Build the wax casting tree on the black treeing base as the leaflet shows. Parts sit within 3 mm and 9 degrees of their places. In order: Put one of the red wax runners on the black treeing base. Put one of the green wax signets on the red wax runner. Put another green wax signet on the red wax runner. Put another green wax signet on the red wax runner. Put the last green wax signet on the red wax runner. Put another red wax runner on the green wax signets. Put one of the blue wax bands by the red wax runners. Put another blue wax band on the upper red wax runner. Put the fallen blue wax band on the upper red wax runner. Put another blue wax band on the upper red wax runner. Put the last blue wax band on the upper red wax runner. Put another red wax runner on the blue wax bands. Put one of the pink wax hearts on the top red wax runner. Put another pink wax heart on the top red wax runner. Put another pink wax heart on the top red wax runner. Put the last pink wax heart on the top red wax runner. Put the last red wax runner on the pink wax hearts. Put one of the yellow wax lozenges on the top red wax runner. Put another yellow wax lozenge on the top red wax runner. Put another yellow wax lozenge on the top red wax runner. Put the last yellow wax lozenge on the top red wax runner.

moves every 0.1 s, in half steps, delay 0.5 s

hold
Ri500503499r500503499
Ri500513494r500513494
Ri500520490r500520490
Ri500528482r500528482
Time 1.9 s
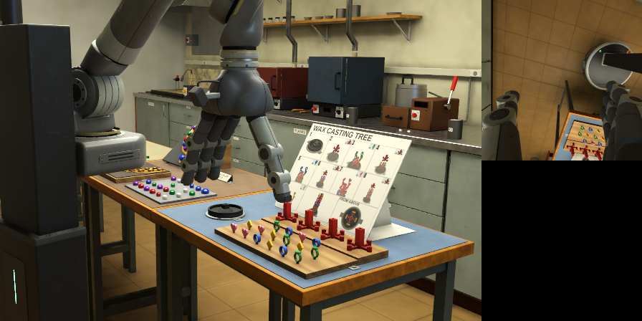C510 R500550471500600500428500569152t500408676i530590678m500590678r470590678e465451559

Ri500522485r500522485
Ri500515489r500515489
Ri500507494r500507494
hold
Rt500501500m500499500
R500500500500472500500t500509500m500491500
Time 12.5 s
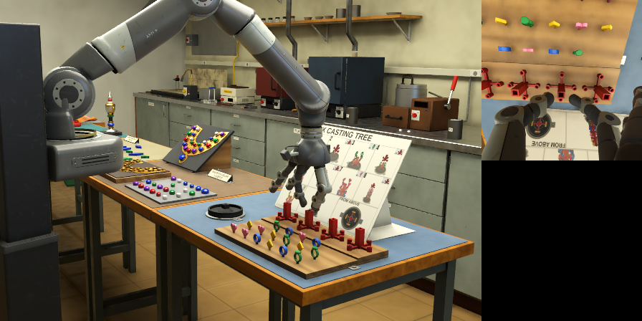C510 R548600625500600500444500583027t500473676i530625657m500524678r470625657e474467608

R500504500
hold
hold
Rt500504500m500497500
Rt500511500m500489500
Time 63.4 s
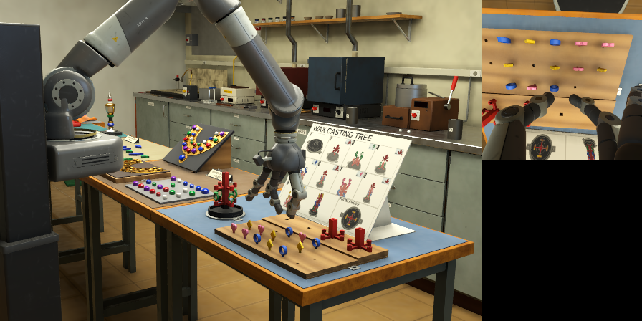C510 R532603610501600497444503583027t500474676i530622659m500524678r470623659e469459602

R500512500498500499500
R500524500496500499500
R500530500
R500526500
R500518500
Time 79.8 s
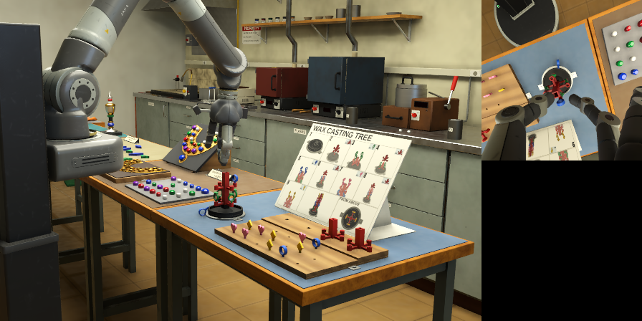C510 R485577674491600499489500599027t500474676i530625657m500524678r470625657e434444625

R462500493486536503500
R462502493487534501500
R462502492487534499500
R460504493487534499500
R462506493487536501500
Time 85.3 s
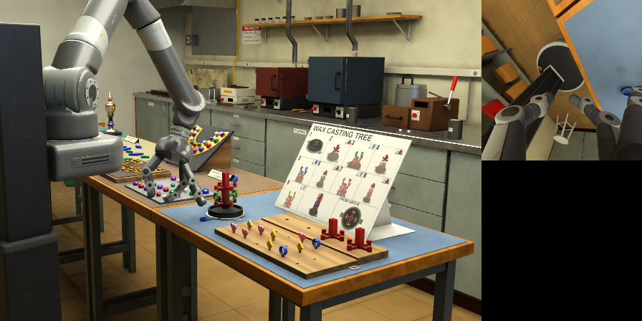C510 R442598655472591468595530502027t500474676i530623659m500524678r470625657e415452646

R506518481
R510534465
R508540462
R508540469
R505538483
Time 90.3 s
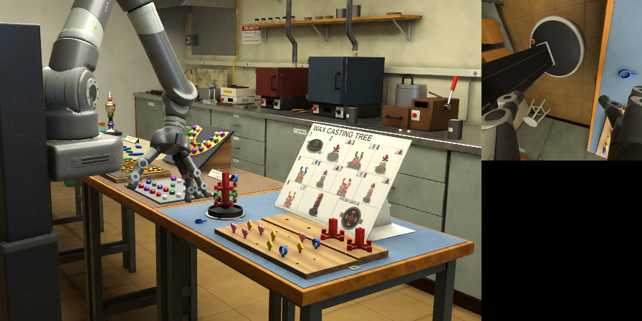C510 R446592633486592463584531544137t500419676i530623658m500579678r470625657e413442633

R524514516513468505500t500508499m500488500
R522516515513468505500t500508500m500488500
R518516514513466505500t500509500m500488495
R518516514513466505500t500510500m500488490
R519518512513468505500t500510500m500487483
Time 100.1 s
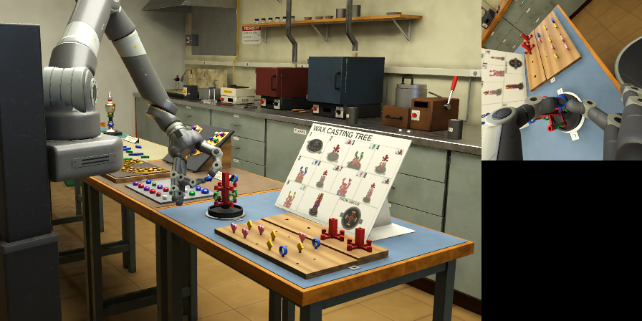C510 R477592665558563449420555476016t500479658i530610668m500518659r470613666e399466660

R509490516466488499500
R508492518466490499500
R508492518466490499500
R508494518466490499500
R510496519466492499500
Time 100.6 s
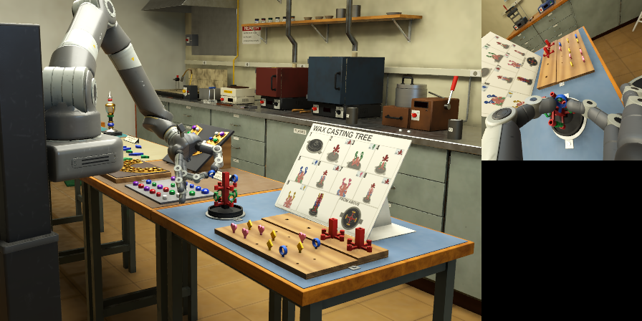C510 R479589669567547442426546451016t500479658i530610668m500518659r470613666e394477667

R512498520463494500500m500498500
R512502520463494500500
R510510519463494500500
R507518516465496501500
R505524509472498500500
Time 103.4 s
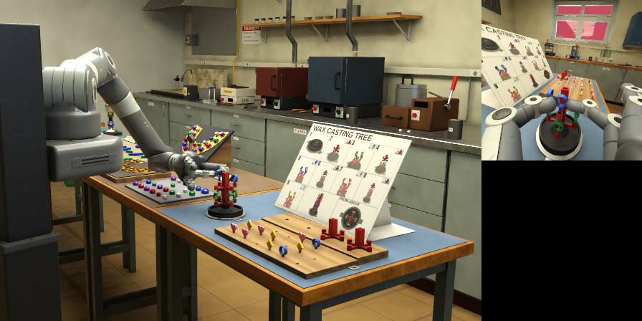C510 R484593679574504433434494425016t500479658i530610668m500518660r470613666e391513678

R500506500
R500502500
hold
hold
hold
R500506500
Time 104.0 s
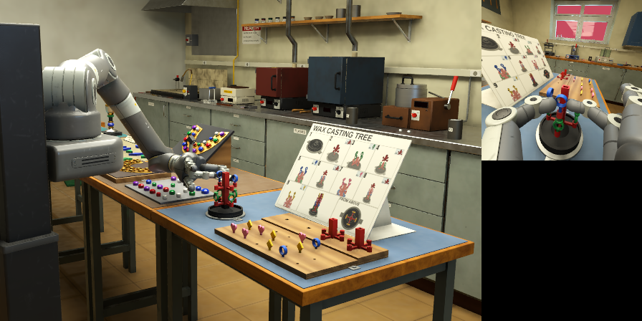C510 R484594679574504433434494425016t500479658i530610668m500518660r470613666e392514679

R500510500
R500508500
hold
hold
hold
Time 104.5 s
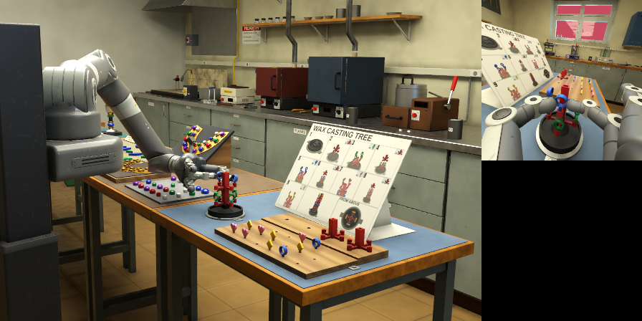C510 R484594679574504433434494425016t500479658i530610668m500518660r470613666e392514679

hold
hold
hold
hold
hold
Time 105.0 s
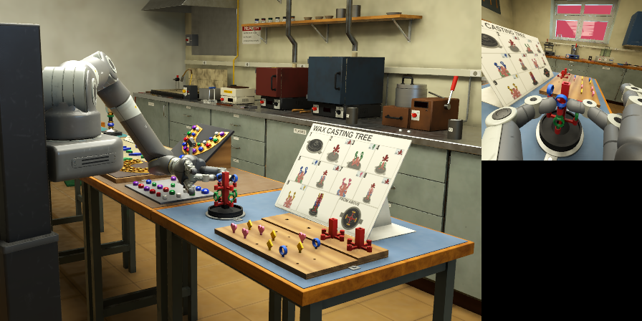C510 R484595679574504433434494425016t500479658i530610668m500518660r470613666e392515679

hold
hold
hold
hold
hold
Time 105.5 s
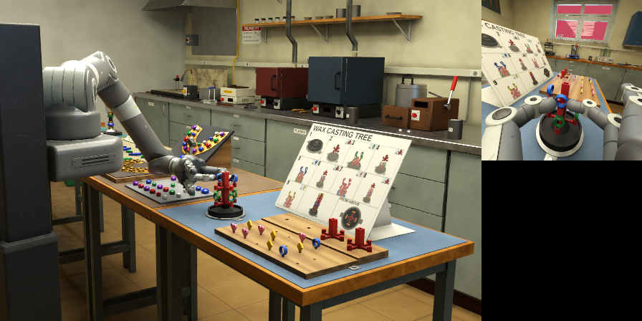C510 R484595679574504433434494425016t500479658i530610668m500518660r470613666e392515679

hold
hold
hold
hold
hold
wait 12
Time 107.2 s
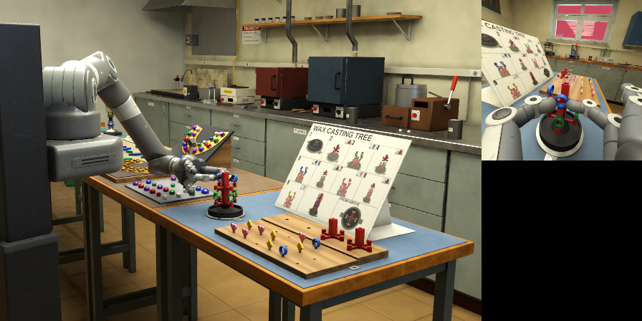C510 R484595679574504433434494425016t500479658i530610668m500518660r470613666e392515679

hold
hold
hold
hold
hold
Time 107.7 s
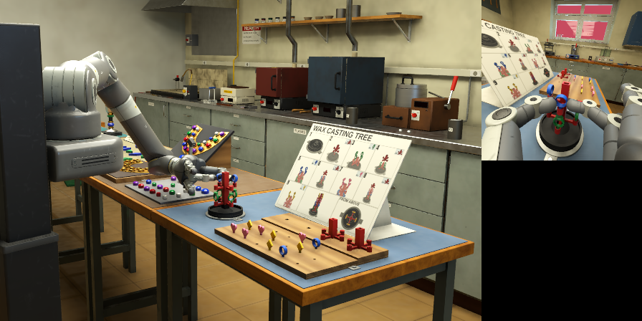C510 R484595679574504433434494425016t500479658i530610668m500518660r470613666e392515679

hold
hold
hold
hold
hold
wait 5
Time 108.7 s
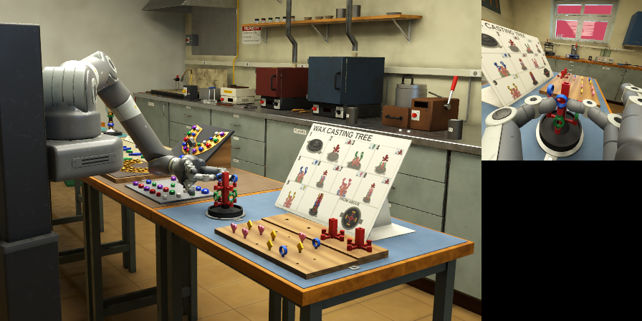C510 R484595679574504433434494425016t500479658i530610668m500518660r470613666e392515679

hold
hold
hold
hold
hold
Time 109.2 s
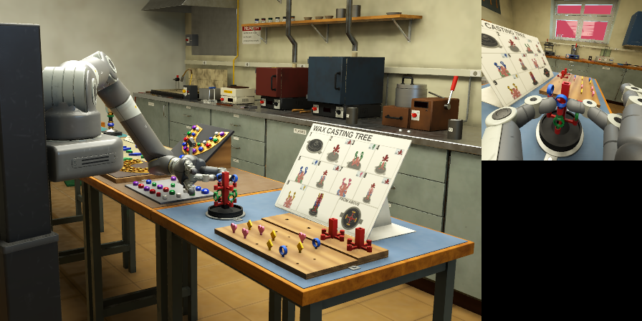C510 R484595679574504433434494425016t500479658i530610668m500518660r470613666e392515679

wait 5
Rm500499500r500502499
Rt500501500m500499500r500501500
Rt500498500m500501500
Rt500497500m500503500
Rt500495500m500505500
Rt500493500i500503498m500508500r500503498
Ri500509494r500507494
Ri500511492
Ri500510492r500508493
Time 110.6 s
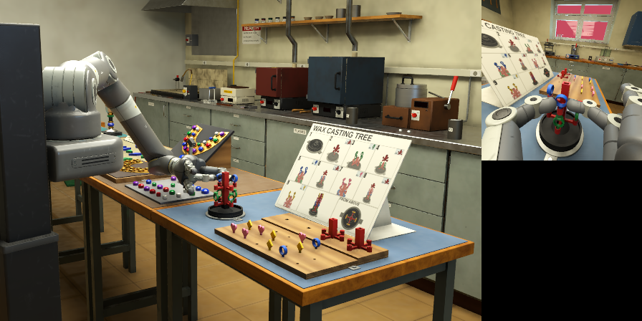C510 R484595679574504433434494425017t500478658i530610668m500519660r470613666e392515679

Rr500507494
Ri500505496
hold
hold
hold
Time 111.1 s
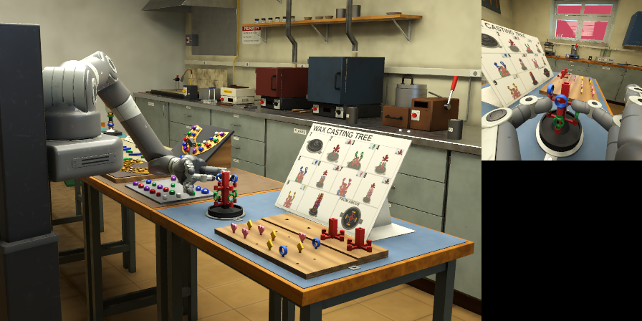C510 R484595679574504433434494425032t500471658i530620661m500527660r470619661e392515679

R490494509
R481490516
R480488518509502499500
R483488515520502499500
R489486513530502499500
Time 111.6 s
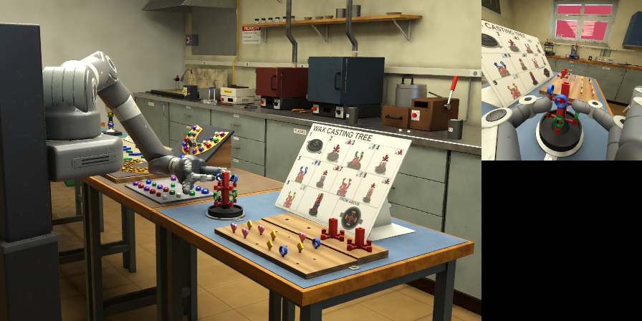C510 R484595679574504433434494425033t500471658i530624657m500527660r470624657e392515679

R490484509536504497500
R491484507538506498500
R493484506537506500500
R494484504539508500500
R494484504539510500500
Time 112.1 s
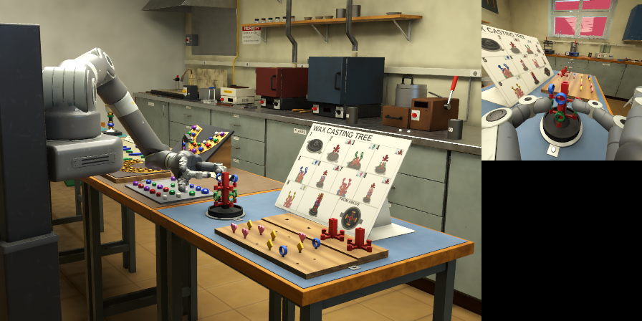C510 R479592683574513434433505426033t500471658i530625657m500527660r470624657e391508678

R496484505537510500500
R497484503536512501500
R497484503536514501500
R497484503536514501500
R497484503533514503500e510448474
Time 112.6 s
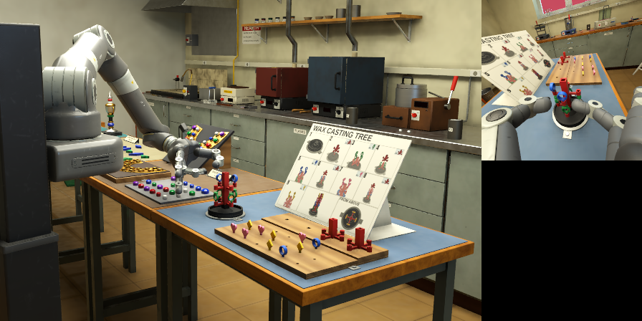C510 R477589685570533437429529436033t500471658i530625657m500527660r470624657e393491673

R497484503533516503500e511450472
R497484503533518503500e516452470
R497486501533518504500e517452468
R499484502533520504500
R499484502533522504500
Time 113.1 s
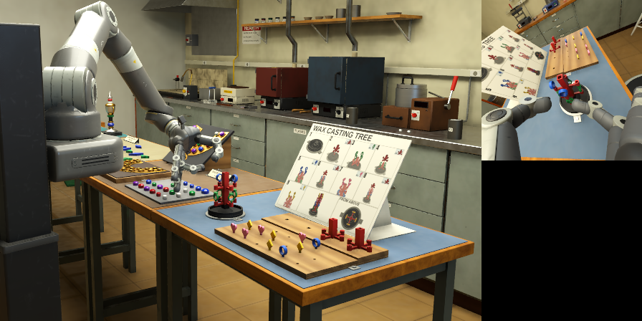C510 R476585686563554444423547458033t500471658i530625657m500527660r470624657e397475667

R499486502530522506500
R499486502530522506500
R499484502529522507500
R498484499529524507500
R497484501529524509500
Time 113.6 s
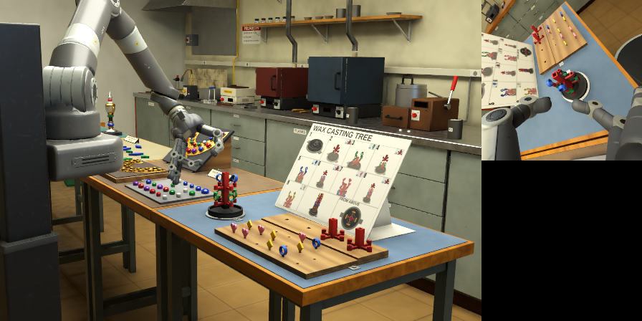C510 R475581687551573455416554493033t500471658i530625657m500527660r470624657e401463658

R497486501527526508500
R499486502526526510500
R500486500525526512500
R500484500525528512500
R497484501523528511500
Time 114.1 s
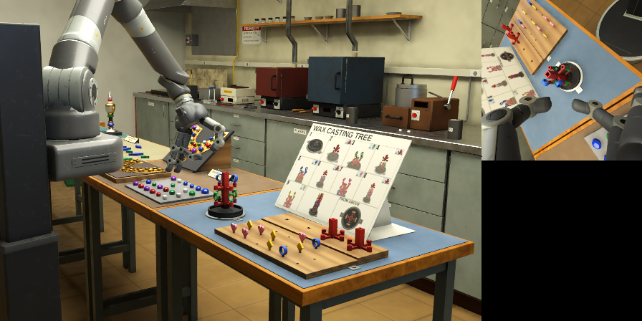C510 R474578688539586466415548523033t500471658i530625657m500527660r470624657e407453648

R497486503521528513500
R497484501520528514500
R499484502522528515500
R499484502520528514500
R497490503517528516500
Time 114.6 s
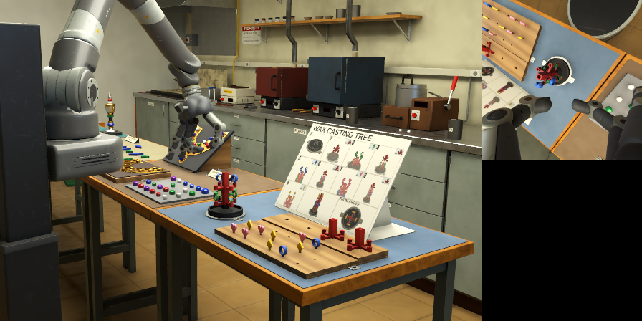C510 R473574689521596482423528557033t500471658i530625657m500527660r470624657e413446639

R497496503515526517500
R497498501509514510500
R500498500503504503500
hold
hold
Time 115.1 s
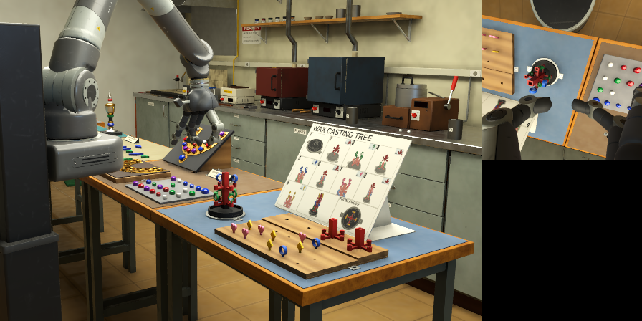C510 R472570690507600495437508577033t500471658i530625657m500527660r470624657e418442631

hold
Rt500493508m500507507
Rt500476517m500527517
Rt500455520m500549519
Rt500446511m500554510
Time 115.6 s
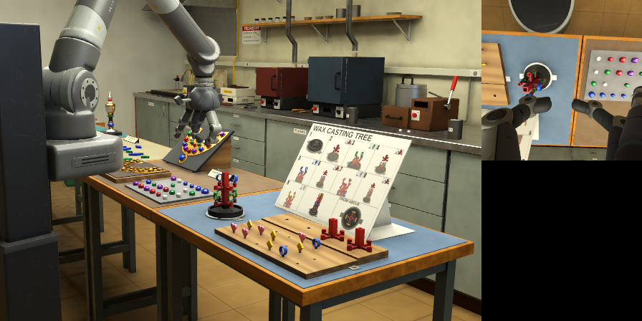C510 R472570690500600500445500583033t500471658i530625657m500527660r470624657e420441630

Rt500462503
Rt500480498m500518497
Rt500489497
hold
R501500498t500501499m500496500
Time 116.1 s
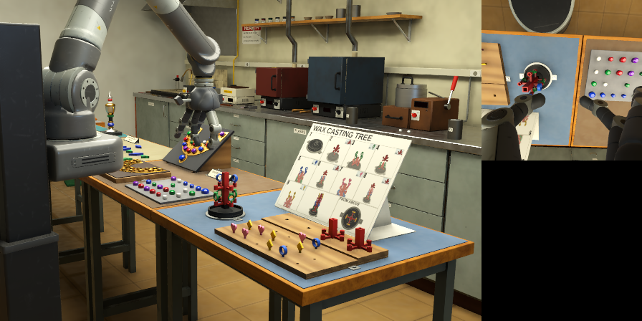C510 R472570690500600500444500583118t500432679i530625657m500573681r470624657e420441630

R507504488t500511499m500488500
R517508474t500511500m500488500
R533512455502500501500t500510499m500489499
R546516439t500508500m500489500e519498486
R556522423t500507500m500488500
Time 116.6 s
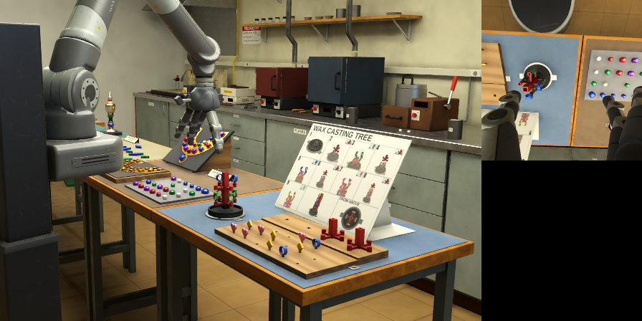C510 R472570690500600500444500583152t500408676i530625657m500590678r470624657e420441630

R561524417502500501500t500506500m500487500
R564524414t500506499m500488500
R563524411502500501500t500507499m500488500
R563524413t500508499m500488500
R563524413t500509500m500488500
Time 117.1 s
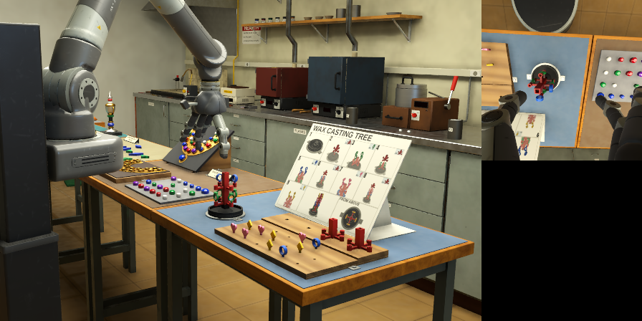C510 R480573679500600501444499583125t500423676i530625657m500572678r470624657e424441627

R564524414502500501500t500509500m500488500e545514484
R564524414t500510500m500488500
R564526414t500510500m500488500
R563524413502502501500t500510500m500488500
R563524413t500510500m500488500
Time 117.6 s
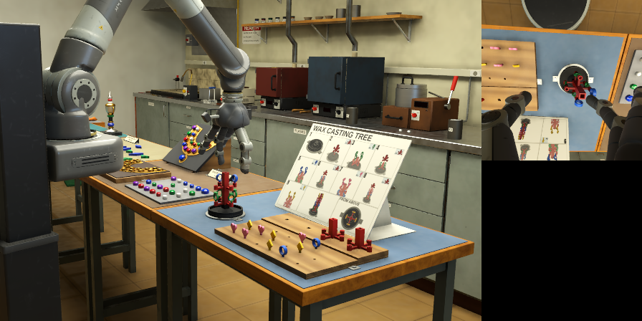C510 R499581653499600503444497583094t500434676i530625657m500551678r470624657e436442620

R564524414502500501500t500512500m500488500
R564524414t500512500m500494500
R562524415t500512500m500495500e552530471
R563524413500500500500t500512500m500496500e553534469
R563526413502500501500t500512500e553538463
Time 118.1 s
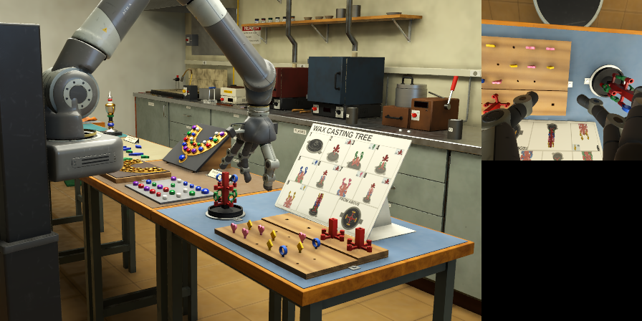C510 R517587629497600505445495583063t500447676i530625657m500534678r470624657e451447613

R563530413t500512500
R561532417t500501499i500499501m500497499
R555534427t500501499i500496504m500495499r500495504
R545536440502500501500t500501500i500500499m500500501r500501499
R529534460t500505500i500499501m500497500r500498501
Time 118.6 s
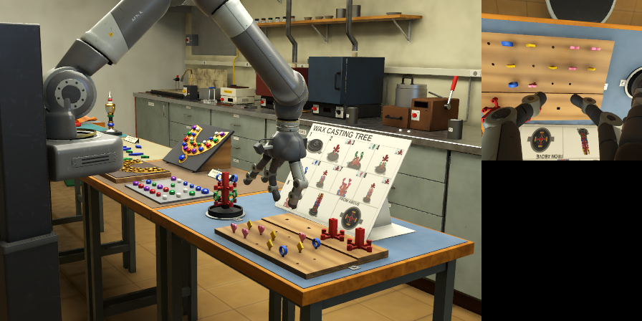C510 R533594607496600506444493583040t500462676i530625657m500525678r470624657e466457603

R514526480t500504500i500498501m500498499r500495504
R504514495t500502500i500504497m500502500r500502499
Rt500503500
hold
hold
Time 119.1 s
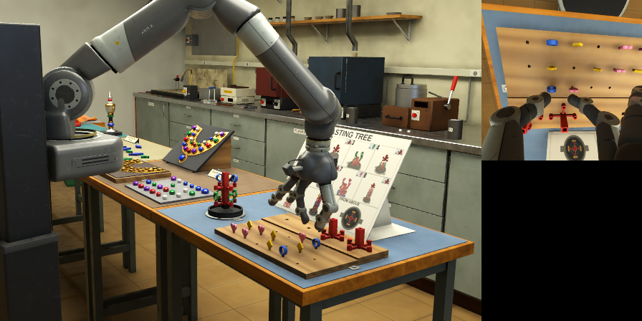C510 R547603587495600507445491583030t500469675i530621660m500522678r470623659e479469593

R502510501
R502522501
R500530500498500499500
R500526500
R499518502
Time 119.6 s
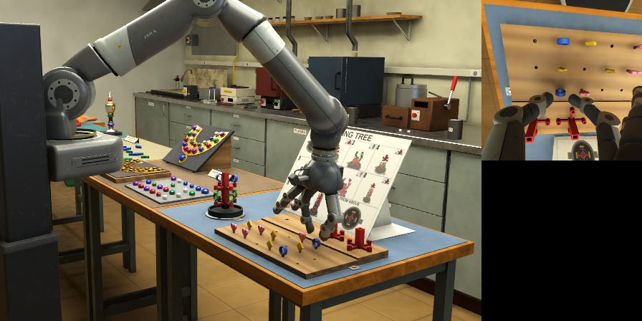C510 R548606586495600507444491583027t500473675i530624657m500524678r470625657e479470593

R500512500
hold
hold
hold
hold
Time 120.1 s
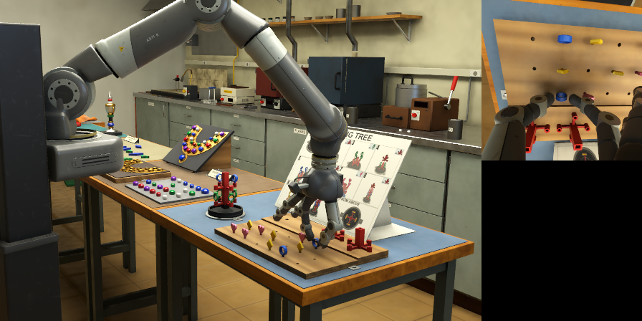C510 R548612586496600506444492583027t500474675i530624657m500524678r470625657e482474593

Rt500503500m500496500
Rt500504500m500495500
Rm500495500
Rt500504501m500496500
Rt500501500i500499501m500497499r500499501
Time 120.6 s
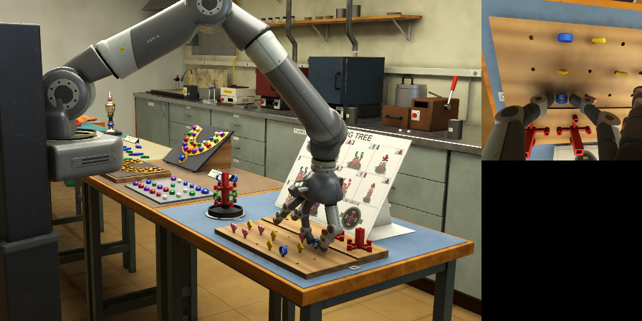C510 R549613586496600506444492583027t500474675i530624657m500524678r470625657e482474593

Ri500496504r500497503
R500498500i500494505r500496503
R500488500i500495504r500496503
R497472503t500502499i500498502m500497499
R485458516i500497502r500496503e476466516
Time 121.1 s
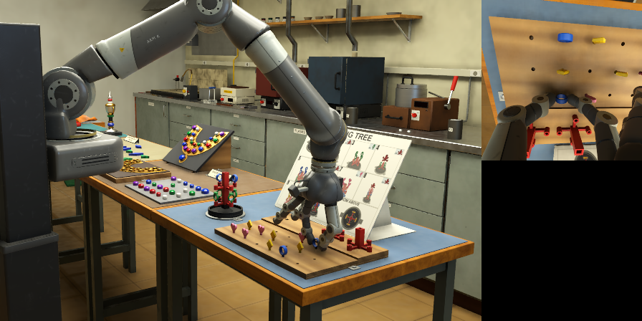C510 R549613586496600506444492583020t500477676i530624657m500520678r470624657e482474593

R471448534e466454525
R456450558i500498501r500496503e455448532
R444458570500500500500i500499501e449448536
R437466576e448452538
R437470578e451458536
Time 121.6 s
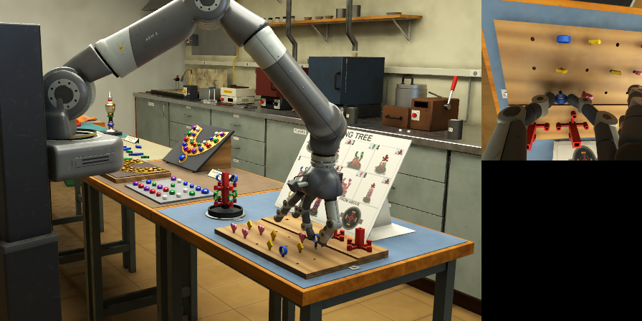C510 R547607587496600506444492583020t500476676i530619662m500519678r470619661e479470594

R434476579e451462536
R434476579
R436476580
R436476580
R436478580
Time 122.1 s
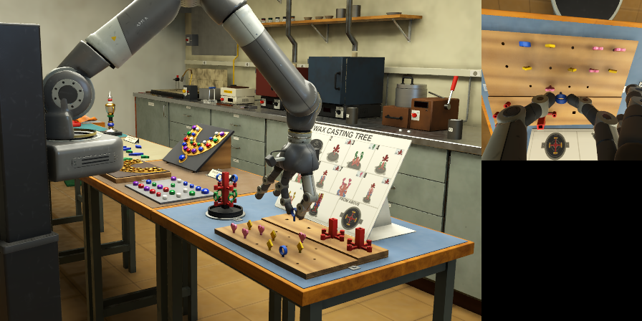C510 R530595608497600507444493583020t500476676i530616664m500519678r470616664e466456604

R434478579
R434476579
R436476580e447480526
R436478580e448484527
R433480581
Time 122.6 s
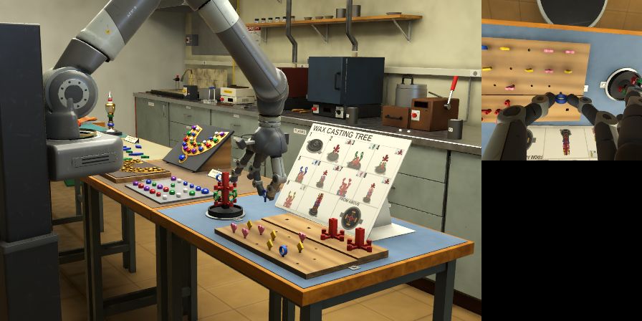C510 R514590628497600507445493583020t500476676i530616665m500519678r470616664e452447612

R436482580
R437490578
R444508570
R454524555
R475528531
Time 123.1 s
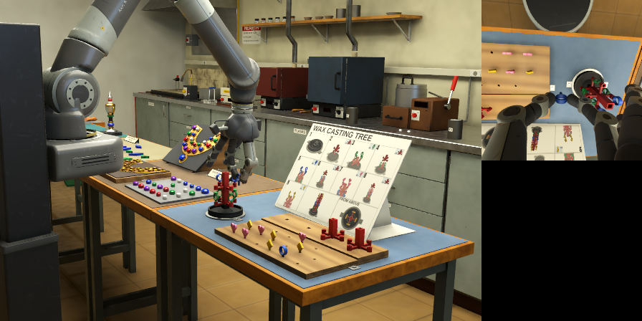C510 R496583650497600506445493583020t500476676i530616665m500519678r470616664e437442618

R491526512
R497516503
hold
hold
hold
